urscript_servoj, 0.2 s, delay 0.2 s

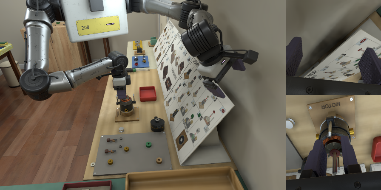R joints 53 16 -90 118 54 -97 30, 305 19 928, 0 0 -100, -94 35 0, 26. L joints 83 18 -82 56 46 -107 -139, 702 254 1131, 11 60 -79, 21 -79 -57, 94. Torso joints 523. Base. Camera 1088 -167 1415, -79 30 -53, 38 92 -5
servoj([0.9253, 0.2748, -1.5706, 2.0554, 0.9340, -1.6966, 0.5269]) # right
rq_move(184) # right
servoj([1.4558, 0.3143, -1.4249, 0.9717, 0.8055, -1.8719, -2.4202]) # left
rq_move(0) # left
set_torso([0.523])
set_base([0.000, 0.000, 0.0000])

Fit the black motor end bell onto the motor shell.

servoj([1.0467, 0.2439, -1.5508, 2.0969, 1.0659, -1.7381, 0.4949]) # right
rq_move(75) # right
servoj([1.4573, 0.3132, -1.4251, 0.9685, 0.8054, -1.8715, -2.4224]) # left
set_base([0.000, 0.000, -0.0002])
